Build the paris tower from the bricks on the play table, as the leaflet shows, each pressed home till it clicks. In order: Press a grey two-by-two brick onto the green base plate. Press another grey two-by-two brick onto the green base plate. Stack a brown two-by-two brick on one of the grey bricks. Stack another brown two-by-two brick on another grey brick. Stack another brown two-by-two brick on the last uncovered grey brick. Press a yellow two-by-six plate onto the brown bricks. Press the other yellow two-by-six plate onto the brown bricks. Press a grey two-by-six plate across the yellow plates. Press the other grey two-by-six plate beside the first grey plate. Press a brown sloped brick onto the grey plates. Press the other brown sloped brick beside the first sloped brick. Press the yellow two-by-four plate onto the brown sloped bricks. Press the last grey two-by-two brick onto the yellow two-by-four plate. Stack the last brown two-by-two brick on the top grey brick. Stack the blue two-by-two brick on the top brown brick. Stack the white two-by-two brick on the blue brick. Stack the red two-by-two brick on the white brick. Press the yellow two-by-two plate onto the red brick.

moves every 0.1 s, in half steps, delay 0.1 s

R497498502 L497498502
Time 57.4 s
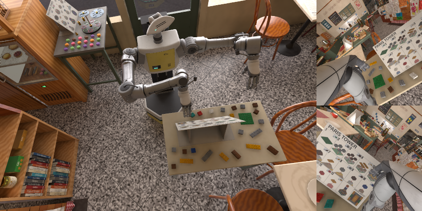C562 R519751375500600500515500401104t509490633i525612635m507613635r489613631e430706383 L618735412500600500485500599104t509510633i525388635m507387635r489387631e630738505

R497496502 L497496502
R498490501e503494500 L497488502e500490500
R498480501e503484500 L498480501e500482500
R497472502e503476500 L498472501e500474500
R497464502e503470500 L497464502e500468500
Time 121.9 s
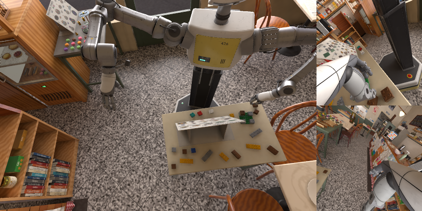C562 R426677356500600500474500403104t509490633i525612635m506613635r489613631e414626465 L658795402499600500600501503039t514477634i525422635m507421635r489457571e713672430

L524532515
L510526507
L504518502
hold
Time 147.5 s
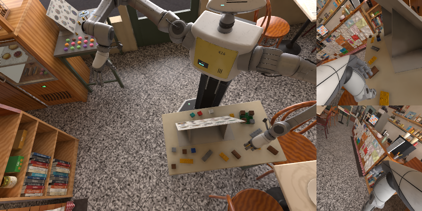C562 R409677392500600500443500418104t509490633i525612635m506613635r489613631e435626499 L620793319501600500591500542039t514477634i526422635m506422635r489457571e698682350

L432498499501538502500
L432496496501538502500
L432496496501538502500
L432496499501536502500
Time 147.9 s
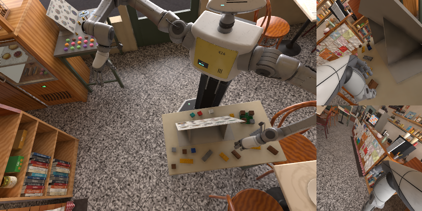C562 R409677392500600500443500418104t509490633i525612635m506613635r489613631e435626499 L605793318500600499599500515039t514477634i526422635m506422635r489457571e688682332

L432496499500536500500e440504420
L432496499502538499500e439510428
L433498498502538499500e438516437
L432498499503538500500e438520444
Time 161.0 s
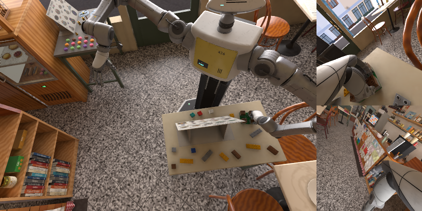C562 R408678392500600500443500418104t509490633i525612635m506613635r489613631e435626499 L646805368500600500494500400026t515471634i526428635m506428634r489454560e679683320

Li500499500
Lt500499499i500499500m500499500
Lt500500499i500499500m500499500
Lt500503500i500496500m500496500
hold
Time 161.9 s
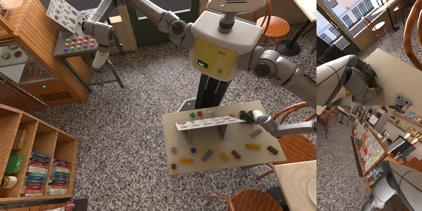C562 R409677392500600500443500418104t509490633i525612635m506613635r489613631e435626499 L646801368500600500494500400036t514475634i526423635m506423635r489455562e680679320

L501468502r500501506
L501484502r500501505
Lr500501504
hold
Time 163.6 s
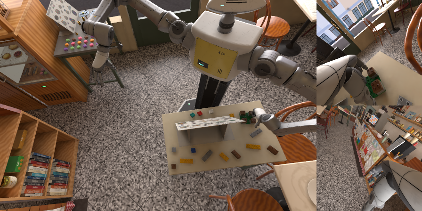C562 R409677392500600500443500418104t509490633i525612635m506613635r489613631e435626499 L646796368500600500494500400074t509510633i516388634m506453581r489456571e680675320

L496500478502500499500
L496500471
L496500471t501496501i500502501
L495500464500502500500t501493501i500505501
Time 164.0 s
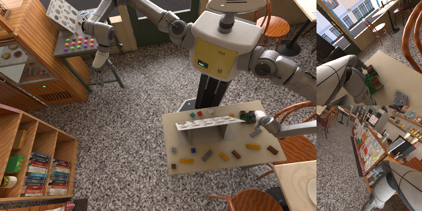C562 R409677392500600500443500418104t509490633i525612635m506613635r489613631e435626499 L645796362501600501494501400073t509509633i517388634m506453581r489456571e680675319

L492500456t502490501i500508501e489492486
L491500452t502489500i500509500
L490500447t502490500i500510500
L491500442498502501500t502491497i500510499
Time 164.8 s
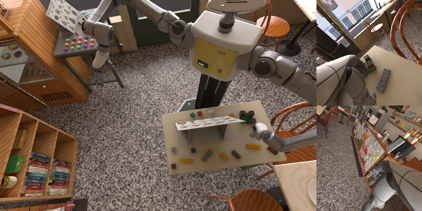C562 R409677392500600500443500418104t509490633i525612635m506613635r489613631e435626499 L640796338500600501491501400034t514484625i517415627m506453581r489456571e676673314

L491502442t502491497i501509496
L492504449498502501500i501510499
L492508456498502501500i501510500
L494512465t500497500i500505500
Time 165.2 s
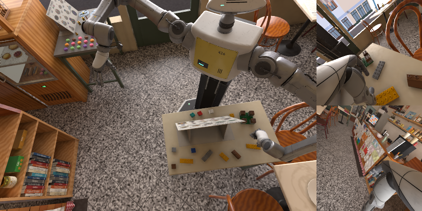C562 R409677392500600500443500418104t509490633i525612635m506613635r489613631e435626499 L638798326500600501490501401019t515475622i518426624m506453581r489456571e673675312

L496514471t500497500i500505500
L497518480t500497500
L499520488t501495500
L499516496t500499499
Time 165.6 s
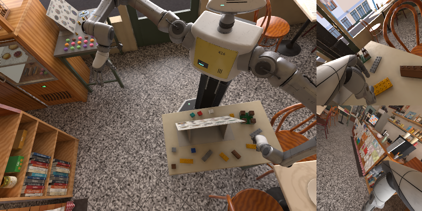C562 R409677392500600500443500418104t509490633i525612635m506613635r489613631e435626499 L637801321500600501490501401014t516472622i518430624m507453580r489456571e671679311

L500512500t500495499i501506498m500500499
L502508499t500498500i500501500m500499500
L501506502t500498500i500502499
L501504502t500499500i499498500m500500501
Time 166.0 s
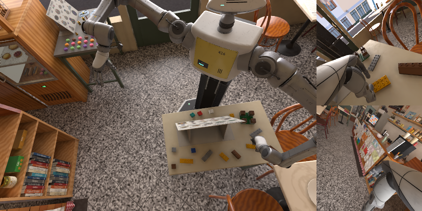C562 R409677392500600500443500418104t509490633i525612635m506613635r489613631e435626499 L637804321500600500490500401010t517468622i518432624m507453580r489456571e670681311

Li500499500
hold
hold
L500508503500502500500
L500518503
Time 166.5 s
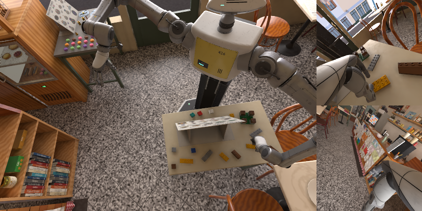C562 R409677392500600500443500418104t509490633i525612635m506613635r489613631e435626499 L637804321500600500490500401009t517468622i518431624m507453581r489456571e670682311

L501526502
L502528499
L500526500
L500522503
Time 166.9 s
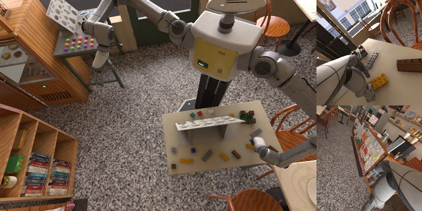C562 R409677392500600500443500418104t509490633i525612635m506613635r489613631e435626499 L637810320500600501489501401009t517468622i518431624m507453581r489456571e668688311

L501516502
L501510502t500499500i500501500
L501506502t500496500i500505500
hold
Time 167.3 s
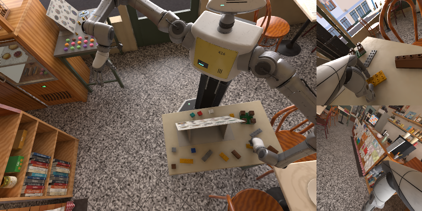C562 R409677392500600500443500418104t509490633i525612635m506613635r489613631e435626499 L637814321500600501489501401009t517467622i518432624m507453581r489456571e667690311

Lt501496500i501505500
Lt500499499i500501499
Lt500496499i501504498m500499498r500500499
Lm500500496r500500497
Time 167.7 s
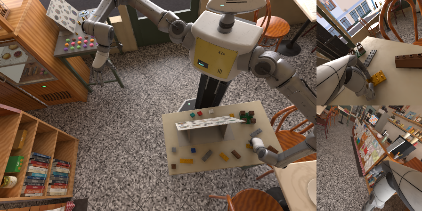C562 R409677392500600500443500418104t509490633i525612635m506613635r489613631e435626499 L637814321500600500489501401005t517465622i519434624m507454580r489456571e667690311

Lt500497499i500503499
L501492502t500497499m500500497r500500497
L501486502m500500497r500500497
L501476502m500500497
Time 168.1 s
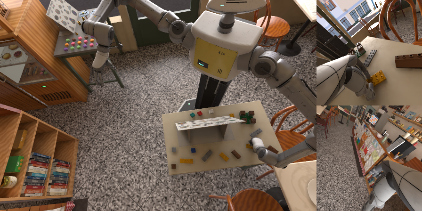C562 R409677392500600500443500418104t509490633i525612635m506613635r489613631e435626499 L637813321500600500489500401005t517465622i518434624m507453576r489456567e667689311

L501470502
L500460507m500499498r500499498
L500454517500498500500
L500456537t500496499i501504498
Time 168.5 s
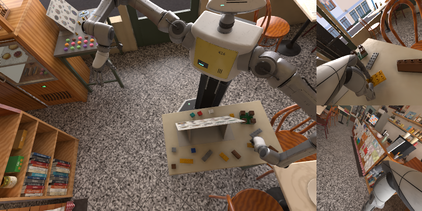C562 R409677392500600500443500418104t509490633i525612635m506613635r489613631e435626499 L637806322500600500489500401006t517465622i518434624m507453573r489456565e670682311

L500460560500498500500i501505498m500500499r500499499
L504466582500496500500t500497499i500503499
L503472598501494502500e516476511
L504476605
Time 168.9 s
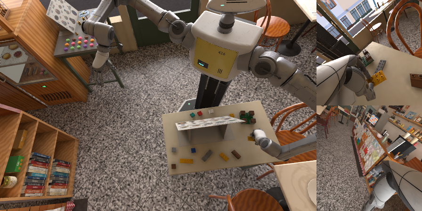C562 R409677392500600500443500418104t509490633i525612635m506613635r489613631e435626499 L638798336500600499492499400006t517465622i518434624m507452572r489455563e675675314

L503478603503496500500t500496499i501504498
L504478605502494499500t500495499i501505498m500500499
L504478605t500494498i501506497m500499498r500500499
L504478605501496502500t501495498i501505498
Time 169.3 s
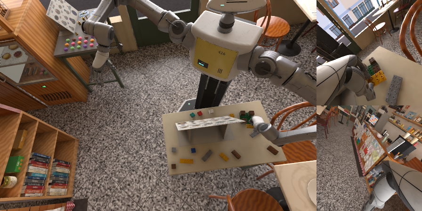C562 R409677392500600500443500418104t509490633i525612635m506613635r489613631e435626499 L638793358501600499495499400006t517465622i519435624m507452571r489455563e678674316

L503480603501496502500t501494498m500500498r500499498
L501490592503496500500i501506497m500500498
L501500577503496500500t500493498i501507497r500499498
L502514553t500492498i501508497
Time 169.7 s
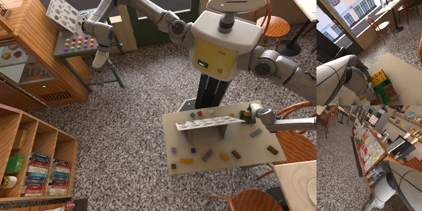C562 R409677392500600500443500418104t509490633i525612635m506613635r489613631e435626499 L639790379500600500498500400006t517465622i518434624m507452569r489454561e679678319

L502524529t500493498i501507497
L501524512t500494498i501506497
L501516504t500496498i500504498
Lt500497499i500503499m500500502r500501502
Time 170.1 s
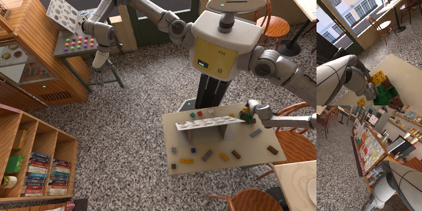C562 R409677392500600500443500418104t509490633i525612635m506613635r489613631e435626499 L639795384500600500499500400006t517465622i518435624m507452568r489453560e679684321

L501502502m500501503
Lr500501503
hold
L501500502m500500501
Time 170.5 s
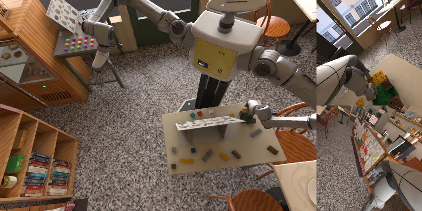C562 R409677392500600500443500418104t509490633i525612635m506613635r489613631e435626499 L639795384500600500499500400006t517465622i518435624m507453571r489454563e679684321

L503510500m500500501r500501501
L504520499499502498500m500500502
L503522500r500501501
L502518499
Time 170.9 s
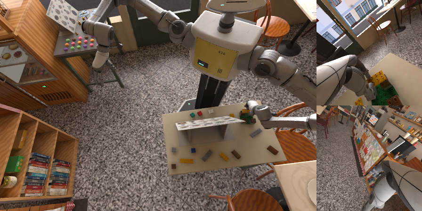C562 R409677392500600500443500418104t509490633i525612635m506613635r489613631e435626499 L639798384501600500498500400005t517465622i518435624m507453572r489455564e678687321

L502514499r500500501e492508493
L501510502
L500506503
hold
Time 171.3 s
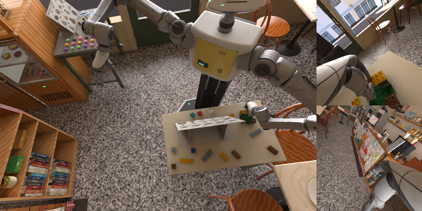C562 R409677392500600500443500418104t509490633i525612635m506613635r489613631e435626499 L639801384501600500498500400005t517465622i518434624m507453573r489456565e677689320

hold
L501500504
L500500503
L497500500
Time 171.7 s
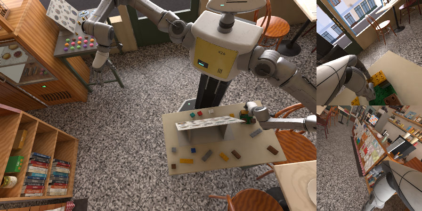C562 R409677392500600500443500418104t509490633i525612635m506613635r489613631e435626499 L639801384501600500498500400005t517465622i518435624m507453573r489456565e677689320

L499500496
L504500495
L507500500
L505500504
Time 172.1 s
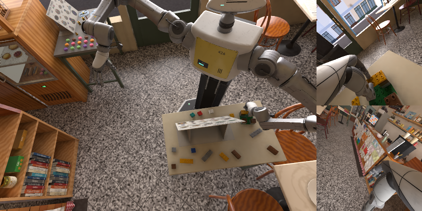C562 R409677392500600500443500418104t509490633i525612635m506613635r489613631e435626499 L639801383501600500498500400005t517465622i518434624m507453573r489456565e677689320

hold
L500502503
L500506503
L498512501
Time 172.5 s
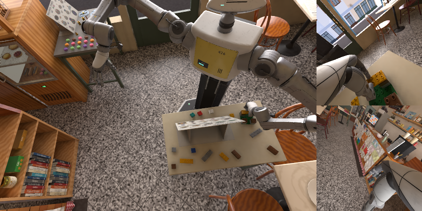C562 R409677392500600500443500418104t509490633i525612635m506613635r489613631e435626499 L639802384501600500498500400006t517465622i518435624m507453573r489456565e677689320

L500516500
L500518500
L500522500t500495499i500504499m500500499r500499499
L500522500i501504499m500500498r500499498
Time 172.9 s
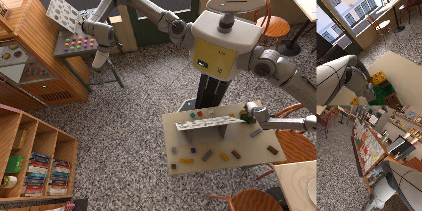C562 R408678392500600500443500418104t509490633i525612635m506613635r489613631e435626499 L639803384501600500498500400006t517466621i519435623m507453573r489455565e676691321

Lt501494499m500499497
Lr500499498
Lm500499498r500499498
hold
L502514499500502503500t500495500
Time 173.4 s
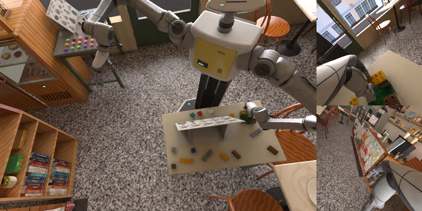C562 R408678392500600500443500418104t509490633i525612635m506613635r489613631e435626499 L639803384501600500498500400008t517467621i519435621m507451569r489454562e676691321

L502504499t500498500i500501500r500500501
L500492500t500501500i500499500m500500501
L500492500
Lt500502500
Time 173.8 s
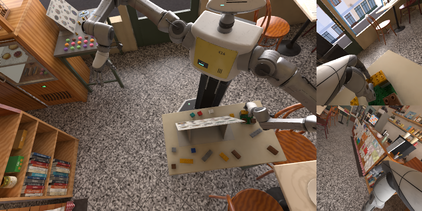C562 R409677392500600500443500418104t509490633i525612635m506613635r489613631e435626499 L639802384500600500498500400008t517467621i519434622m507451570r489454563e677690321

Li500499500
L501498502i500497501m500501503r500502503
L501494502t500501501i499496502m500501506r500502505
L501492502t500502501i499496502m500501508r500502506
L501492502i499497501r500501505
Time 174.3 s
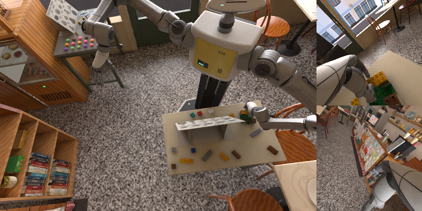C562 R409677392500600500443500418104t509490633i525612635m506613635r489613631e435626499 L639801384500600500498500400011t517469621i518431623m507453574r489456566e677689321

L501492502m500500504r500501504
hold
hold
Lm500500501
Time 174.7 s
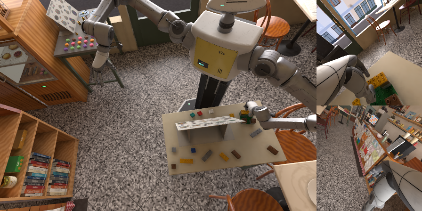C562 R409677392500600500443500418104t509490633i525612635m506613635r489613631e435626499 L639800384500600500498500400013t516470622i518428624m507453580r489457571e677688321

hold
L501496502
L501482502
L500466500
L500448500
L501436502
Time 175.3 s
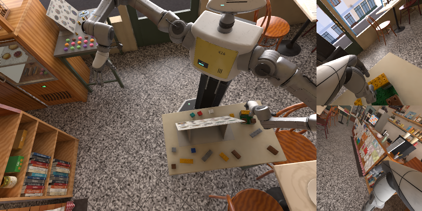C562 R409677392500600500443500418104t509490633i525612635m506613635r489613631e435626499 L639795384500600500498500400013t516470622i518428624m507453580r489457571e679683320

L501432502
L501434502
L501448502
L501466502
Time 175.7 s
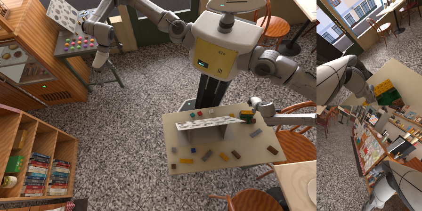C562 R409677392500600500443500418104t509490633i525612635m506613635r489613631e435626499 L639781384500600500497500400013t516470622i518428624m507453580r489457571e682671321

L501484502
hold
hold
hold
R501508502e499512498 L501508502e495508494
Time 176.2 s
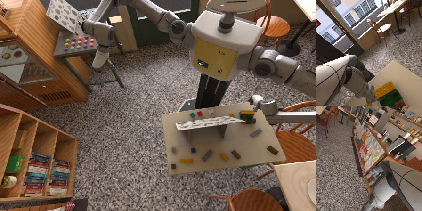C562 R409677392500600500443500418104t509490633i525612635m506613635r489613631e435626499 L639778384500600500498500400013t516470622i518428624m507453580r489457571e682669321

R501524502e499526498 L501524502e495524494
R501540502e499540498 L501540502e499540498
R501548502e500544500 L501550502e500550500
R502552503e500546500 L501554502e499552498
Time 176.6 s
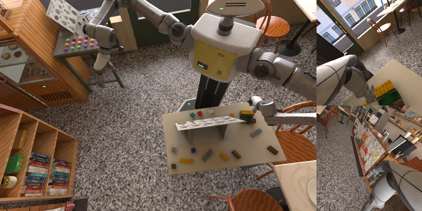C562 R408684392500600500443500418104t509490633i525612635m506613635r489613631e435633499 L639784384500600500498500400013t516470622i518428624m507453580r489457571e681677320

R502546503e499546498 L501548502e499548498
R502542503e497546500 L501544502e500544500
R501538502e499542498 L501538502e500538500
R501528502e499540498 L501528502e501530502
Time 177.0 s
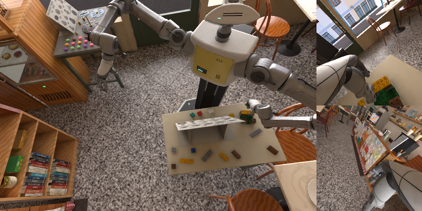C562 R409694392500600500443500418104t509490633i525612635m506613635r489613631e435643499 L639795384500600500498500400013t516470622i518428624m507453580r489457571e681687320

Re499526498 L500514500
hold
L501500502
hold
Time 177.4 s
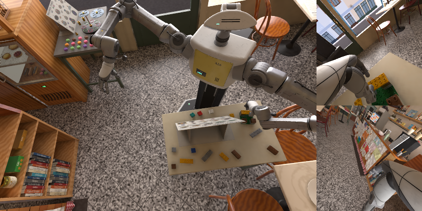C562 R409697392500600500443500418104t509490633i525612635m506613635r489613631e435646499 L639797384500600500498500400013t516470622i518428624m507453580r489457571e681689320

L501500502
L500500497t500499500i500502500
L498498484498500501500i500501500
L495498466t500496499i501504498m500500498r500500498
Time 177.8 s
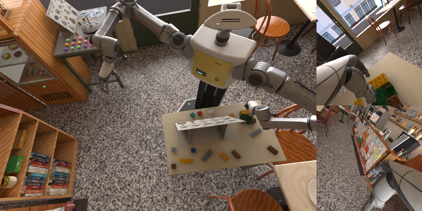C562 R409697392500600500443500418104t509490633i525612635m506613635r489613631e435646499 L639797382500600500498500400012t516470622i518429624m507453580r489457571e681688320

L490498447t500498500i500502500m500500501r500500501
L487496430t500498500i500503500m499500500r500500499
L485496414t500500501i500499501m500500501r500500501
L481496404
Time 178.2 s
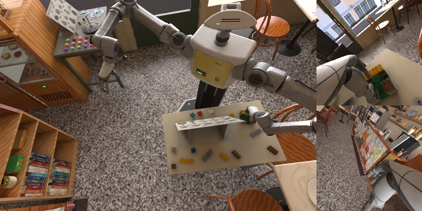C562 R409697392500600500443500418104t509490633i525612635m506613635r489613631e435646499 L636796368500600500497500400009t517467622i518431623m507453580r489457571e680682318

L480496400i500499500
L479496398
L475496401
L469496403
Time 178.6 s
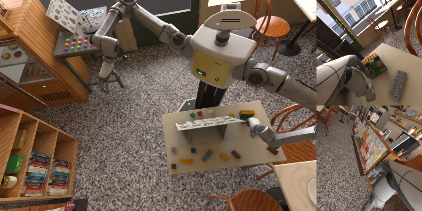C562 R409697392500600500443500418104t509490633i525612635m506613635r489613631e435646499 L631795346500600500498500400010t517468622i518430623m507453580r489457571e678680316

L455496411
Re499502498 L440496420e464522465
L425496434
L414496445
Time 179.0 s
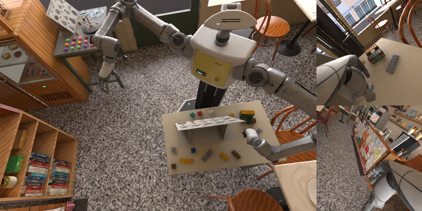C562 R409697392500600500443500418104t509490633i525612635m506613635r489613631e435646499 L618795328500600500498500400010t517468622i518430623m507453580r489457571e671684309

L407496460
L404496469
L401496472
L401496472
